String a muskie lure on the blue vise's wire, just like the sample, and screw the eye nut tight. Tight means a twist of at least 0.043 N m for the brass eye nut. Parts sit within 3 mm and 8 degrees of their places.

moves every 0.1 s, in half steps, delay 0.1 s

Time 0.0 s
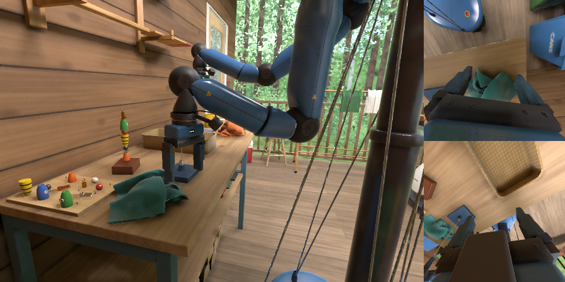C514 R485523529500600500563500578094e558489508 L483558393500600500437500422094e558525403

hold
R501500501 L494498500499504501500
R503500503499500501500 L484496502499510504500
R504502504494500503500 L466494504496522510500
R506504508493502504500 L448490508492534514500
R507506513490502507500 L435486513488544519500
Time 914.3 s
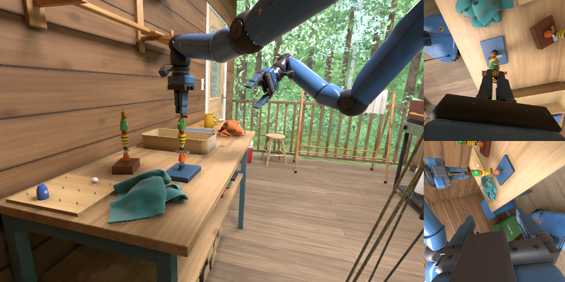C514 R539512484435562456543578546094e621513453 L472527465500600500427500568014e522469403

L499500501500536500500
L499500501500572500500
L497500500500584500500
L497498500501584501500
L499498501500574500500
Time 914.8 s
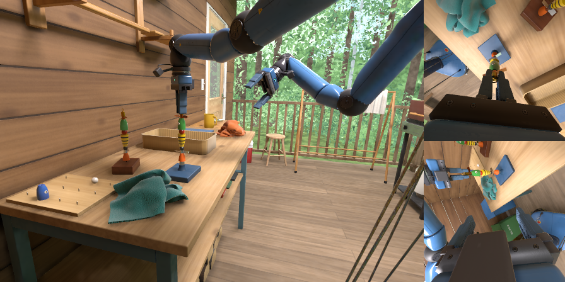C514 R539512484435562456543578546094e621513453 L472527465500600500463501593014e522469403

L501500501500558500500
L501500501500534500500
hold
hold
hold
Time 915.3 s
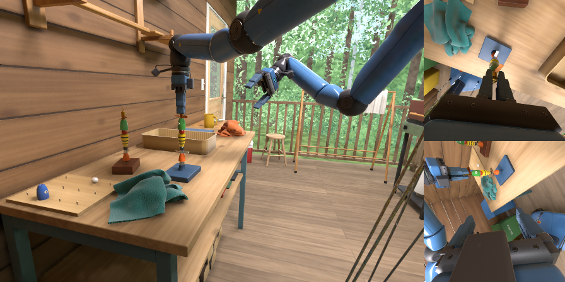C514 R539513484435562456543578546094e621513453 L471527465500600499506501600013e522469404

L501500501500500500523
hold
hold
hold
hold
hold
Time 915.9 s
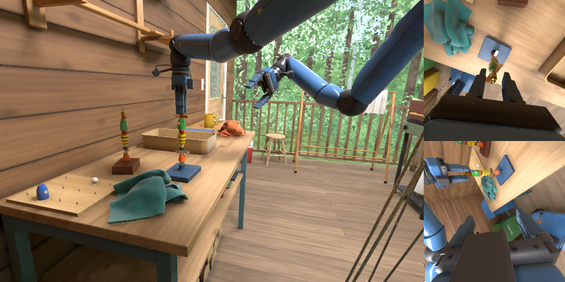C514 R539513484435562456543578546094e621513453 L472527466500600499506501600036e522469404

L499494499501500501500
L499486499504500504500
L500476500509500505500
L500468500513500510500
L503460497517500514500
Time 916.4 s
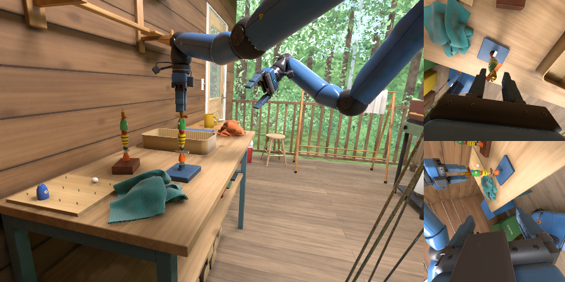C514 R539513484435562456543578546094e621513453 L471523466497600504506496600036e524476401

L508454491520500517500
L515450481522500518500
L528450466522500518500
L540454450522500518500
L550462440522500518500
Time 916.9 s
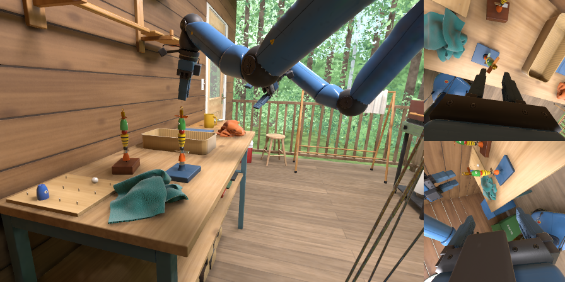C514 R539513484435562456543578546094e621513453 L475511462482596522508479598036e530491393

L554472435519500515500
L552482434516500512500
L546488444513500510500
L536494457510500507500
L524498473506500506500
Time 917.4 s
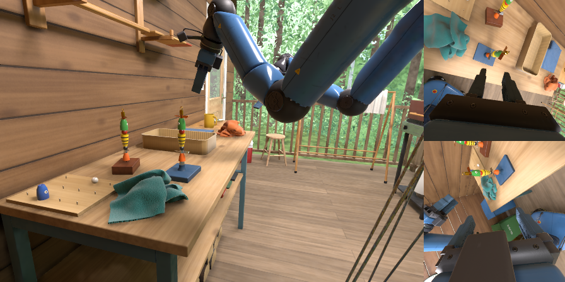C514 R539512484435562456543578546094e621513453 L488504445469587538512464592036e542509378

L508500489
hold
hold
hold
hold
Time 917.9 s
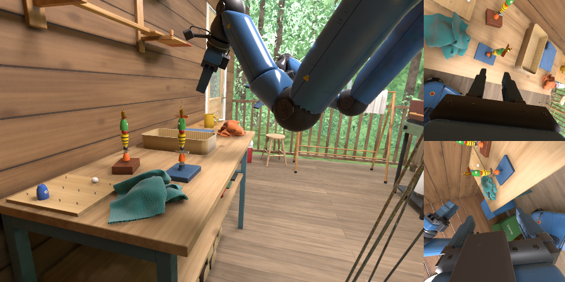C514 R539513484435562456543578546094e621513453 L491504441467585540513462591036e545512375

hold
L500502500
L500502500
hold
hold
hold
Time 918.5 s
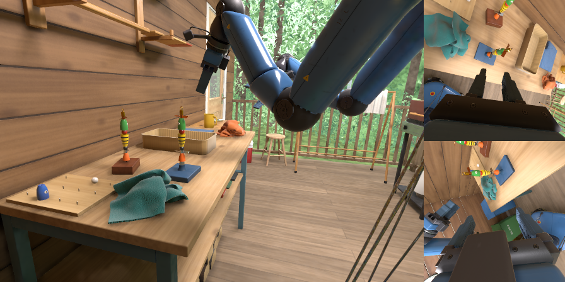C514 R539513484435562456543578546094e621513453 L491504441467585540513462591036e545512375

hold
hold
hold
hold
hold
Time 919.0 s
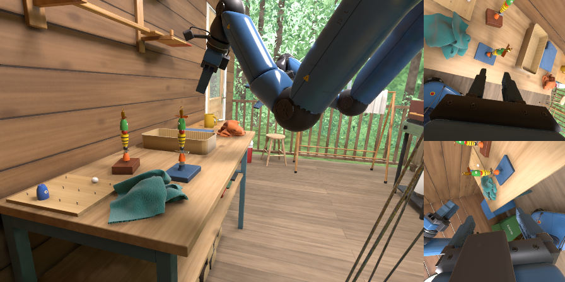C514 R539513484435562456543578546094e621513453 L491504441467585540513462591036e545512375

done
